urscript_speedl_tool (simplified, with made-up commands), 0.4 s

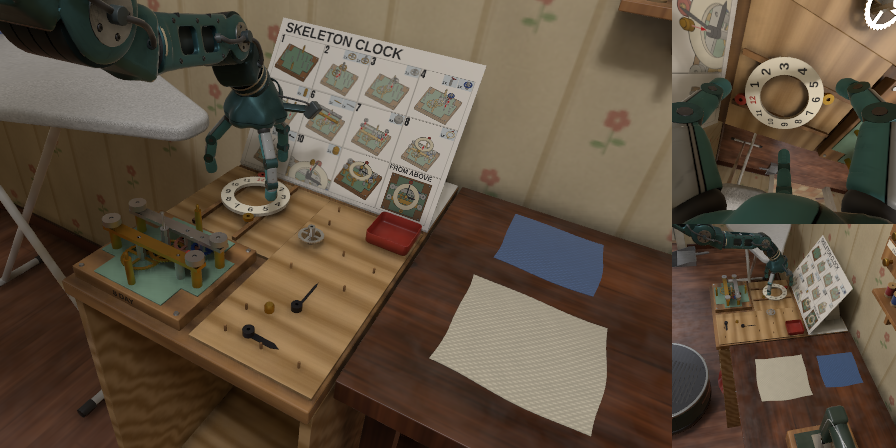R -99 435 748, 0 100 0, -55 0 -83, 131, tips 0 -74 153, 63 37 153, -64 37 153. Base. Camera 1263, 5 58 81, 100 -9 0

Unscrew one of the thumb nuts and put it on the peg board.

speedl(in_tool([-0.001, -0.001, -0.101, 0.00, 0.00, 0.00]), a=5)
rq_move(29)
set_thumb([0.000, 0.000, 0.000])
set_index([0.000, 0.000, 0.000])
set_middle([0.000, 0.000, 0.000])
set_base([0.000, 0.000, 0.000])
